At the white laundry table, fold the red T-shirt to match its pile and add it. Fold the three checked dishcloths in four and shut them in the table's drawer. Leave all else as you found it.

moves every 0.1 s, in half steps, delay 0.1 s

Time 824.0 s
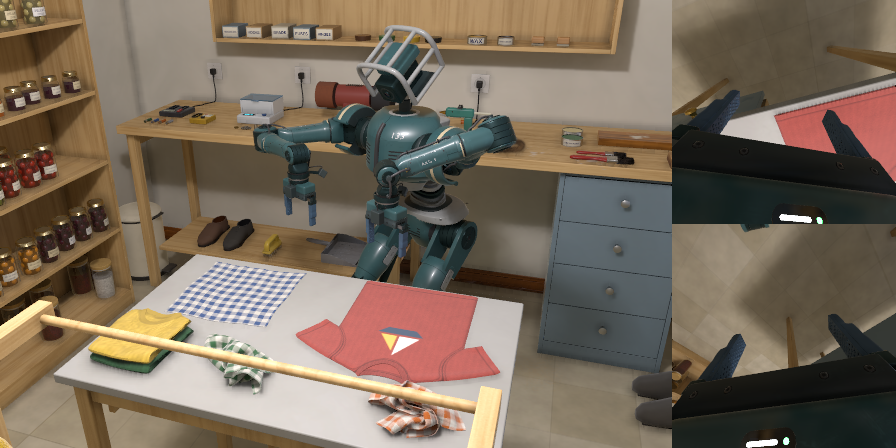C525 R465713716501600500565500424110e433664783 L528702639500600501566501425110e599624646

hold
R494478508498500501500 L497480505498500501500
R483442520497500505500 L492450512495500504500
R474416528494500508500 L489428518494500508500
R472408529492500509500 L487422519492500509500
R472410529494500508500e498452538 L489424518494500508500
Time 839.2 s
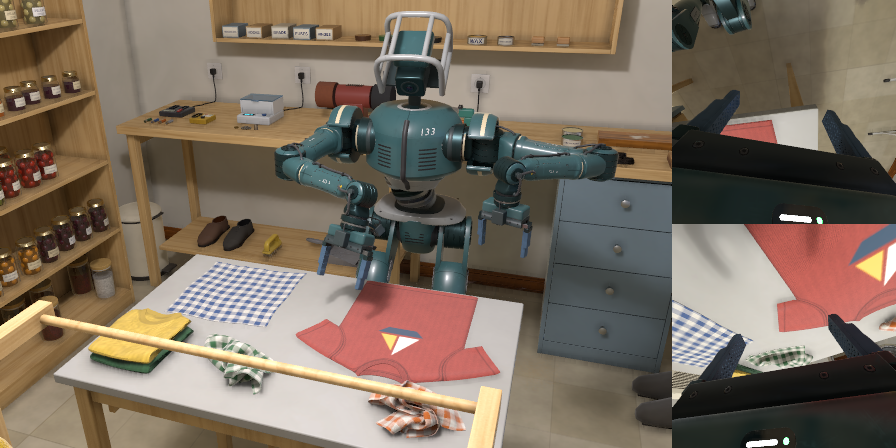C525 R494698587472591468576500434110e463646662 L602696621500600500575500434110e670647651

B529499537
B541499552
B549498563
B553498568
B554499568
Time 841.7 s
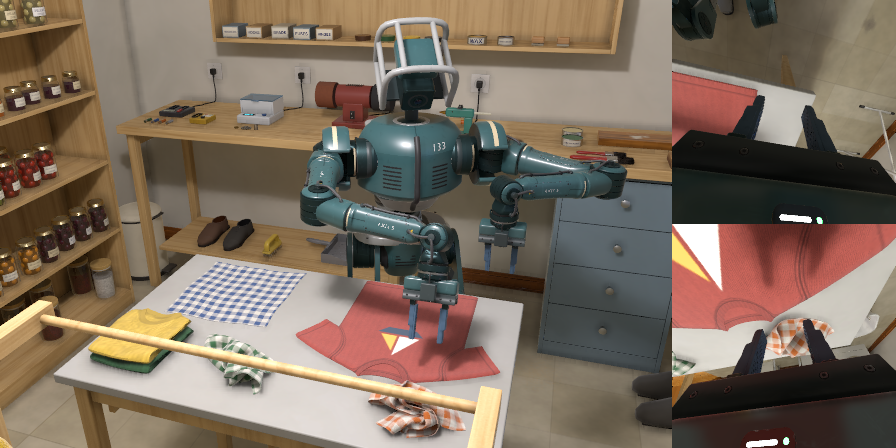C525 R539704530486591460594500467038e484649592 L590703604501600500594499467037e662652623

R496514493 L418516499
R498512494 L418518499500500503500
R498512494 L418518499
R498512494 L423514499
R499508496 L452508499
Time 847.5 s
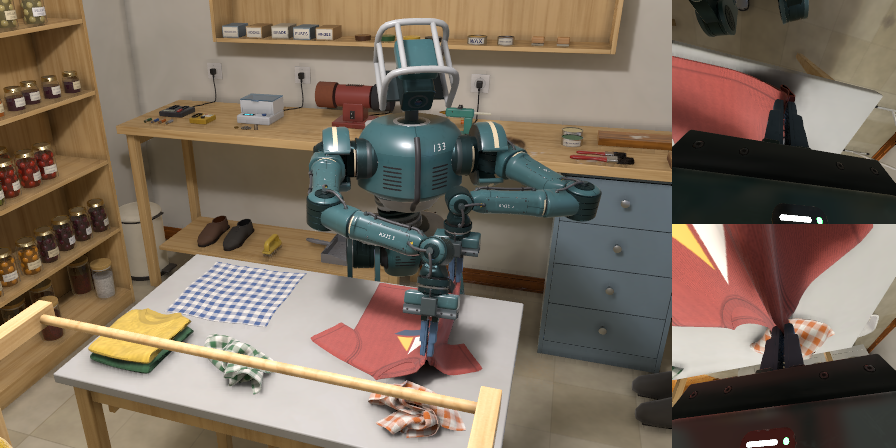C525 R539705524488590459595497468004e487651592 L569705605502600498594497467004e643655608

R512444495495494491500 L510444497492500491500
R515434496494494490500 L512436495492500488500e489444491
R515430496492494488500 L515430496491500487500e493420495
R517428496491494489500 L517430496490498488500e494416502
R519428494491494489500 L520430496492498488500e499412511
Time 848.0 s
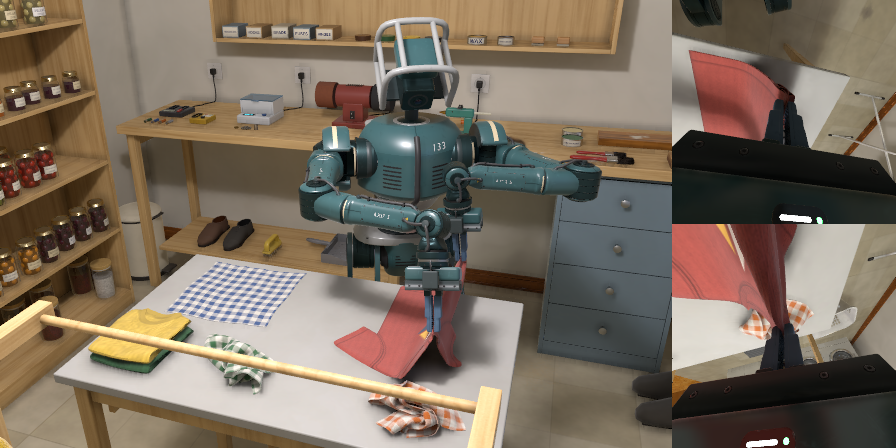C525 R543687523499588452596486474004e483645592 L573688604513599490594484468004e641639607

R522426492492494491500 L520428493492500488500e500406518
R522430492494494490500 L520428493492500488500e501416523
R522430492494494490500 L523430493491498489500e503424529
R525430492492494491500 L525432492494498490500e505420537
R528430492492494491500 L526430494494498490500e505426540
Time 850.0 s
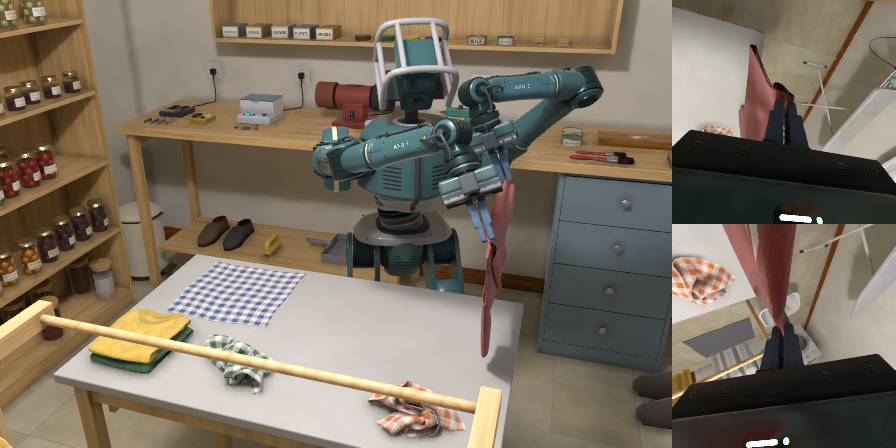C525 R565638516524577441593464491004e501623596 L594638597536590474587458476004e645593637

hold
hold
hold
hold
hold
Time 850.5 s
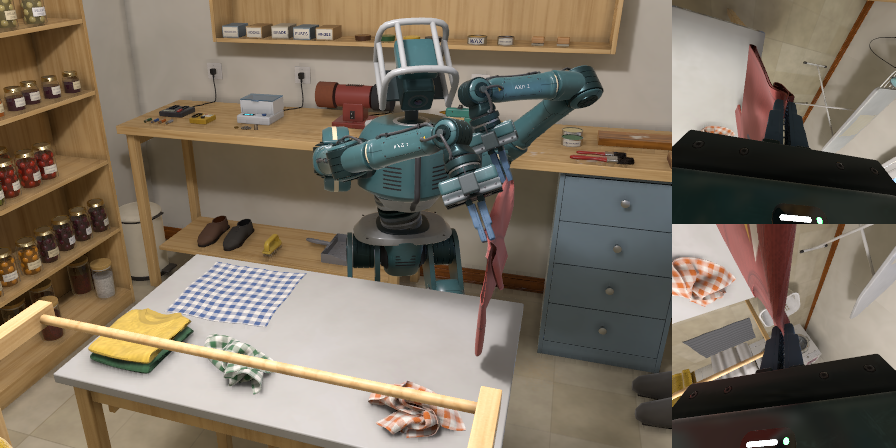C525 R565638516524577441593464491004e501623596 L594638597536590474587458476004e645593637

hold
hold
hold
hold
hold
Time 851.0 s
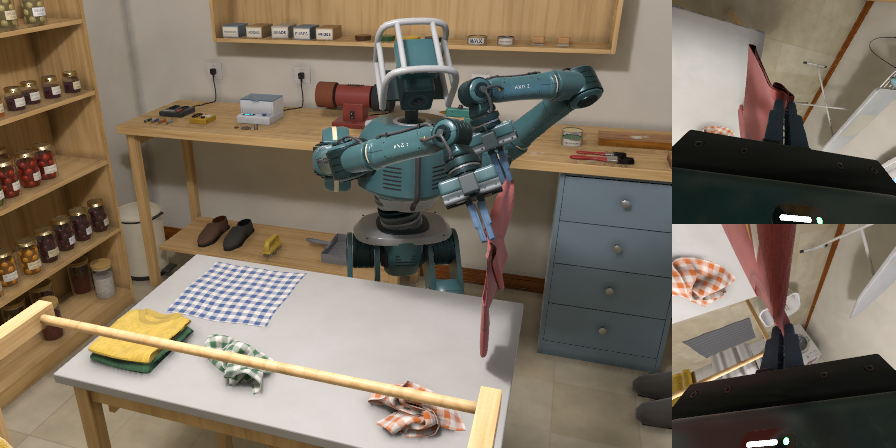C525 R565638516524577441593464491004e501623596 L594638597536590474587458476004e645593637

hold
hold
hold
R493506501 L493506504
R483512504499498498500 L482512507500500497500
R472520508500498497500 L471520509
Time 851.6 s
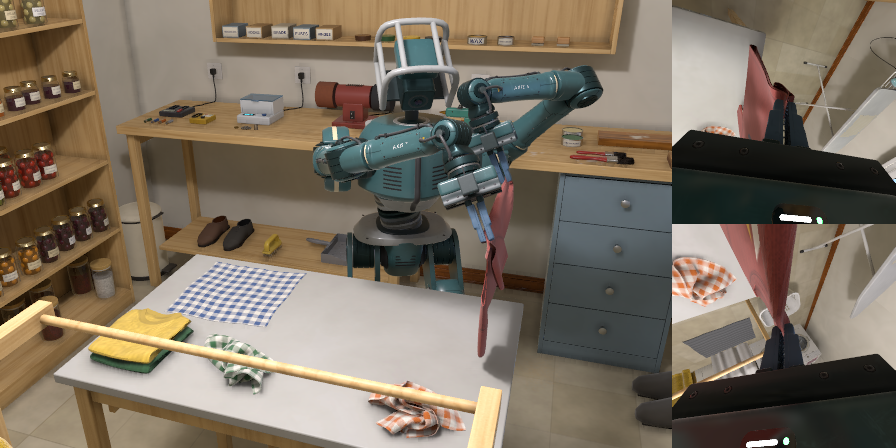C525 R563639516524577441593464491004e498624596 L593640597537589474587457476004e644592636

R464524510500498494500 L464524510500500497500
R461528512 L461530512500500497500
R456532513500498497500e432518497 L458532515500500497500
R456534513 L456534516502500499500
R455534515502500499500 L455534515502500499500
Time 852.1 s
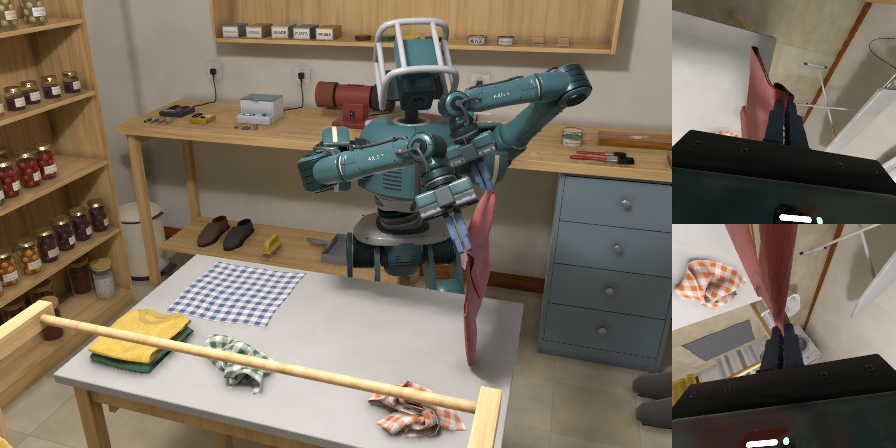C525 R551648520527576441592461493004e481630594 L581649601539589475586455476004e634590631

R458536515 L456536513502500499500
R456536513503500500500 L458536515503500500500e455494484
R456536513 L458536515
R458536515503500500500 L458536515
R458538515 L456538513504500502500
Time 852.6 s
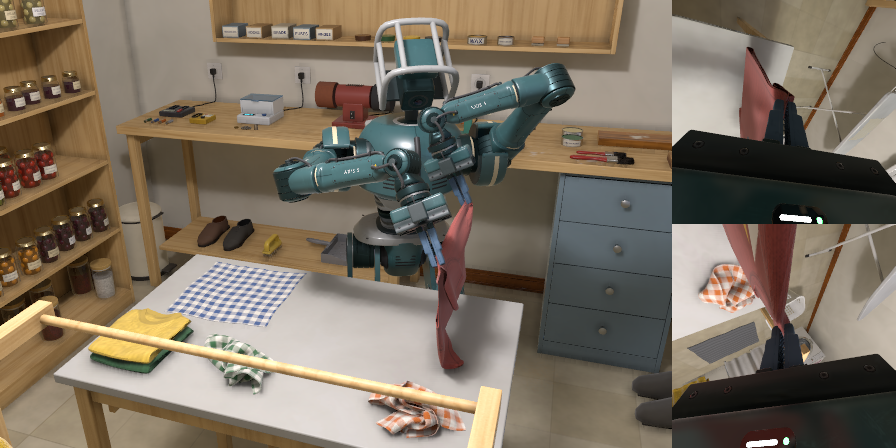C525 R541657524527577442592461492004e467636596 L571657605539589476586455475004e622589625

R456538513503502503500 L458538515
R458538512503502503500 L458538515503500503500
R459540514503502503500 L458538515503500503500
R456540513503502503500 L459538514503500503500
R458540512504502502500 L459540514503500503500
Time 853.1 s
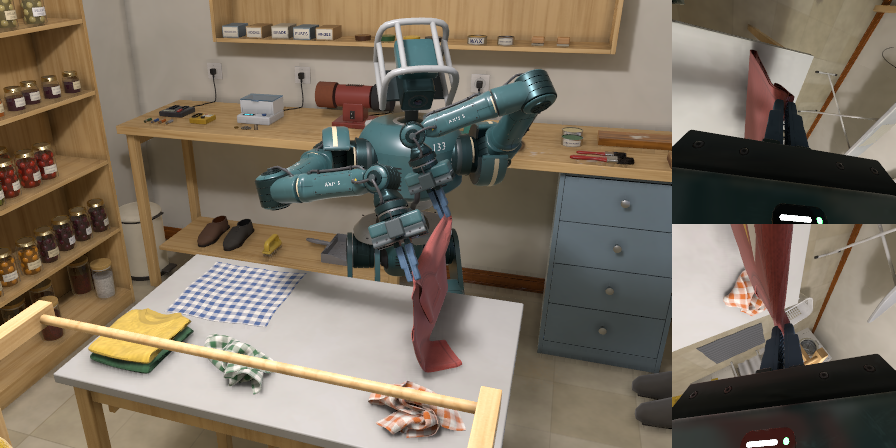C525 R530667528525579444593464489004e456642600 L559668609537590478587458474004e610592620

R459538514e463512518 L459540514503500503500
R459540514503502503500 L459540514503500503500
R459540514503502503500 L459540514504502505500e455512491
R461542512503502503500 L459542514504502505500e457514489
R461542512503502503500 L459542514504500505500
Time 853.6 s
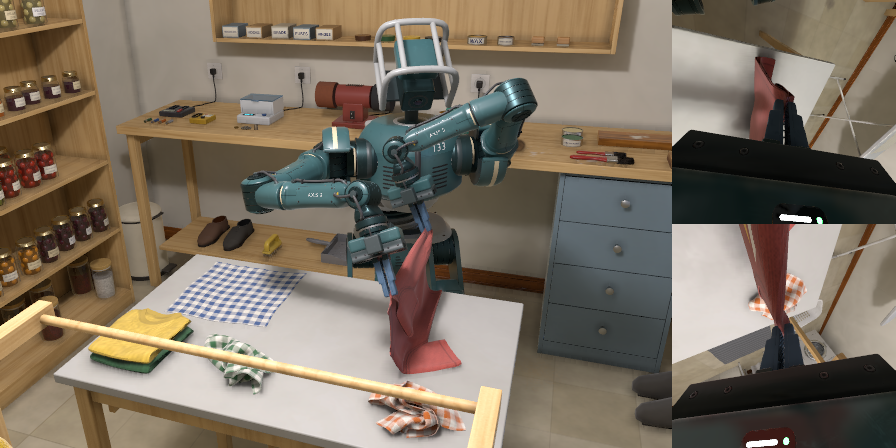C525 R518679532522581445593466487004e447646605 L547680613534592481588462472004e598596616

R461544512504502505500 L461542512504500505500
R461544512504502505500 L462542514504500505500
R461544512504502505500 L462542514504500505500
R462542514503504503500 L462544514504500505500
R462544511504504505500 L461544512504500505500
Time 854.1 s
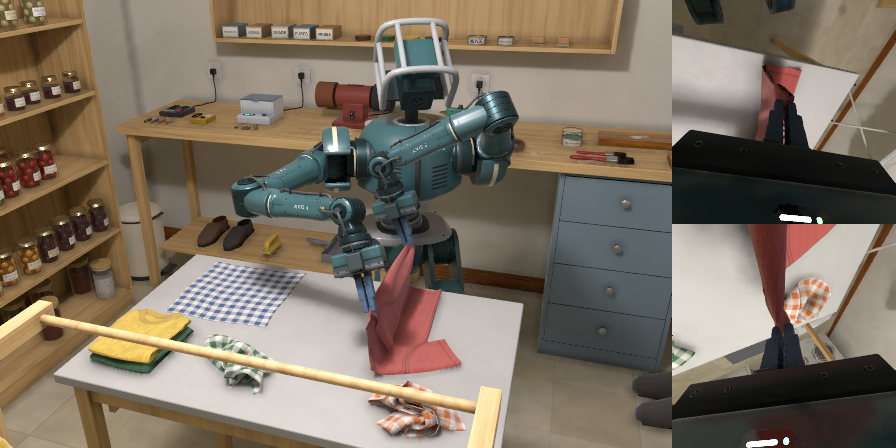C525 R508690535518583447594470484004e440651610 L538690616531594484589466471004e587603613

R462544511504502505500 L464544513504502505500
R462546511504502505500 L464544513502502506500
R464546513503504503500 L464546513504500505500
R466546513503502503500 L464546513504500505500
R465546511504502505500e483506517 L467546510504500505500e476550484
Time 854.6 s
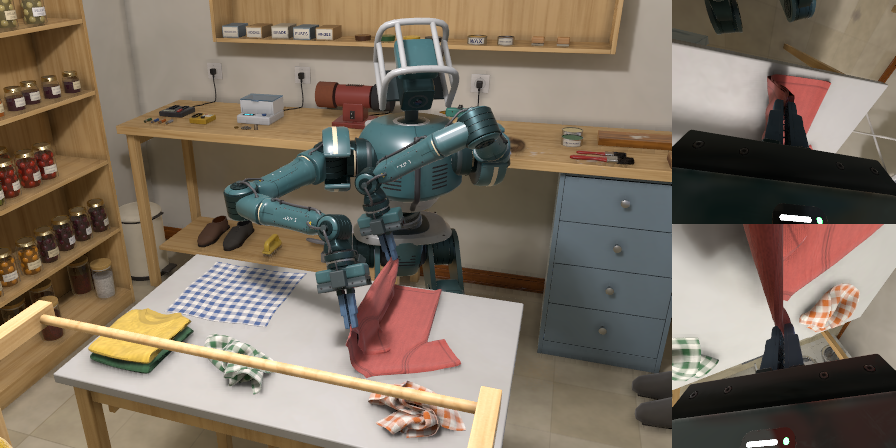C525 R499702539514585450594473481004e435655615 L528702620527595487590470469004e577612611

R465548511504502505500 L468546512505500506500e483562477
R467546510504504505500 L465548511505500506500e485566479
R465546511504504505500 L465546511504500505500e486572480
R467542510504502505500 L468542512502500506500e493580480
R471538509504502505500 L472538511502500506500e497588481
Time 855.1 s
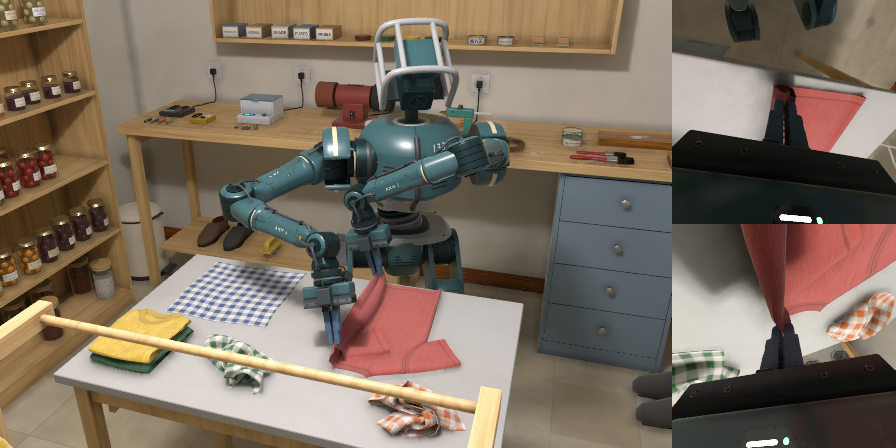C525 R490714542509588452595478478004e431657619 L519714623523597491592476468004e572630606

R475532508502504506500 L477532509504500505500e500578487
R481522506 L482522507504500505500e504560492
R490510503 L490512503e500534497
R497504503501500502500
hold
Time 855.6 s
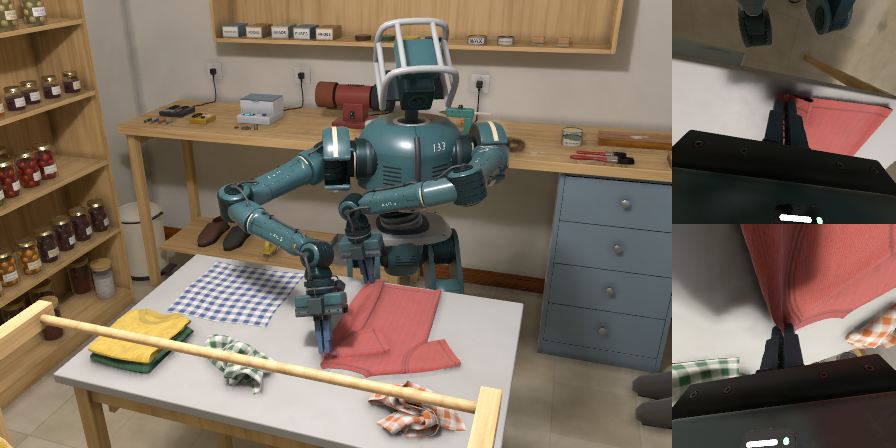C525 R486719543506588454595481476004e430658621 L515719624520598493592479468004e573643604

hold
R497498500500500500510 L497500500500500500510e500506500
R496498501502500499518 L496500501500500500518e502516499
R496500501 Le502516499
hold
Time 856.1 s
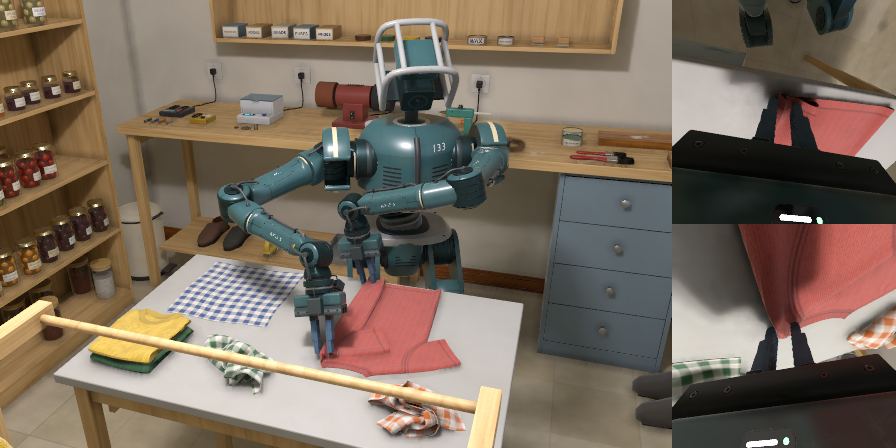C525 R485719543506589454595481476022e430658621 L515719624520598493592479468022e573646604

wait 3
L498500501
hold
L500500500
hold
hold
R497482503501500502503 L497484500502500506503
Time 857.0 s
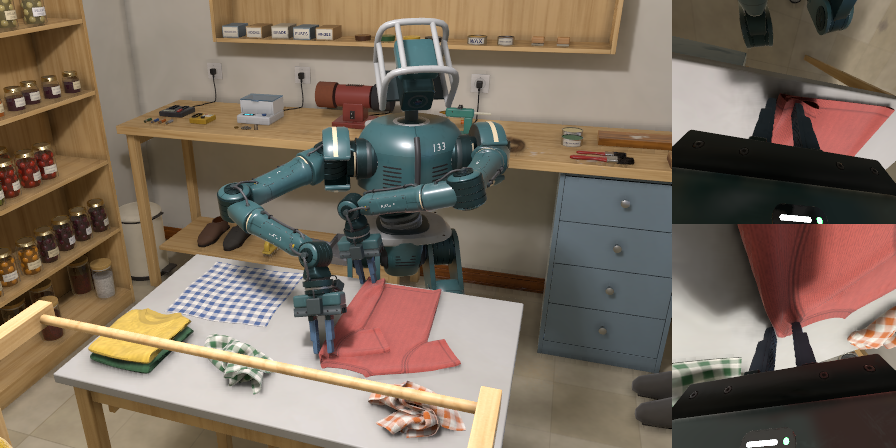C525 R485719544506589454595481476022e430658621 L514719624520598493592479468022e573646604

R492464506504502502505 L494466500505500512505
R494446508507502502500 L496456498506500516500
R501440507508502504503 L502454496506500516503
R521434506510504505500 L521456488504500515500
R543434508511504507500 L542460478505500512500
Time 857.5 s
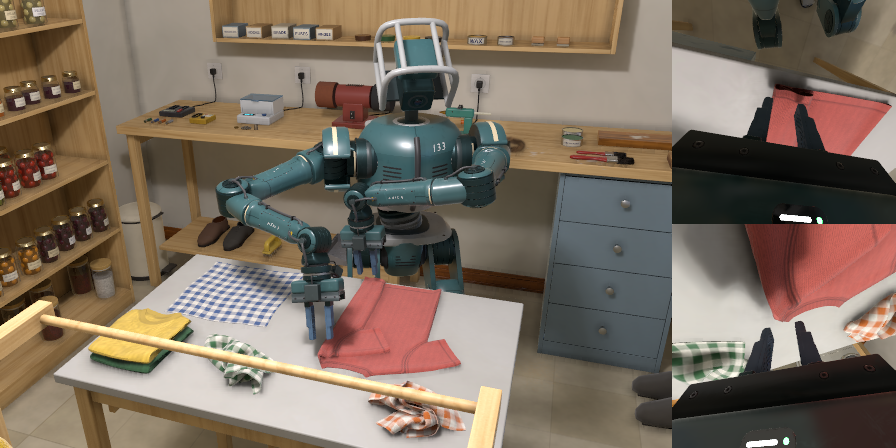C525 R484707545503591459595485473030e431653620 L514710624508600497594491467030e582642600

R565438508511504507500 L562466468503500510500
R578442505510502505504e557470444 L575470465504500507504
R585448504510502505500e564468443 L581472465502500506500
R585456504510502505500 L578470468
R583464505511504504500 L572468473498500501500
